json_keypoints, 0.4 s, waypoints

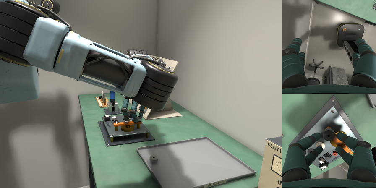R 447 -44 75, -2 3 -100, -85 -52 0, 31, tips 18 -24 131, 19 23 131, -19 23 131, -19 -23 131. L 281 382 273, 0 0 -100, 0 -100 0, 112, tips 19 66 131, 19 -66 131, -19 -66 131, -19 66 131. Base. Camera 11 -693 373, 57 78 -26, 81 -58 2
{"right": {"points": [449.9, -48.1, 195.3, 469.0, -30.8, 75.3, 425.2, -57.5, 75.4], "thumb": [18.2, -24.1, 131.3], "index": [18.6, 23.5, 130.8], "middle": [-18.6, 23.3, 131.2], "ring": [-18.6, -23.3, 130.9]}, "left": {"points": [281.6, 382.5, 393.1, 281.4, 316.5, 273.2, 281.3, 448.2, 273.1], "thumb": [18.6, 66.1, 131.0], "index": [18.6, -66.1, 131.0], "middle": [-18.6, -66.1, 131.0], "ring": [-18.6, 66.1, 131.0]}, "base": [0.0, 0.0, 0.000]}

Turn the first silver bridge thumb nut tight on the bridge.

{"right": {"points": [443.7, -59.7, 195.8, 437.7, -34.8, 75.7, 439.2, -86.7, 76.1], "thumb": [18.2, -24.2, 131.3], "index": [18.6, 23.2, 130.7], "middle": [-18.6, 22.9, 130.7], "ring": [-18.6, -23.0, 131.2]}, "left": {"points": [281.5, 382.4, 393.2, 281.3, 316.5, 273.2, 281.2, 448.2, 273.2]}, "base": [-0.1, 0.1, 0.000]}
